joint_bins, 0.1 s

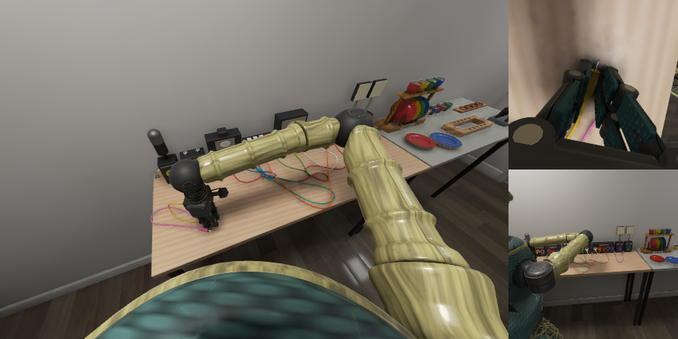R joints 93 6 85 124 -88 -88 -160, 408 182 863, 1 -7 -100, -99 -11 0, 16. Torso joints 565. Base. Head 5 46. Camera 131 6 1415, 70 6 -72, 8 -100 0

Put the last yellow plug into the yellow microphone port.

128 126 128 126 128 129 128 38 128 128 128 128 128 128
